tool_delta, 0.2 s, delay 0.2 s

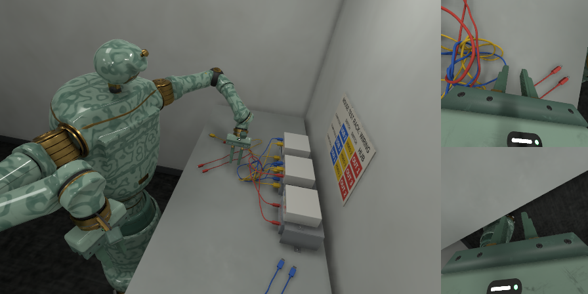R -203 541 287, 15 98 -8, -46 0 -89, 30. L 119 722 849, -12 87 -48, -97 -1 23, 26. Base. Camera 793, 4 60 80, 100 -7 0

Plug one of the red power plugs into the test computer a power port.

R500500500 L429525459467500558500 B500500500
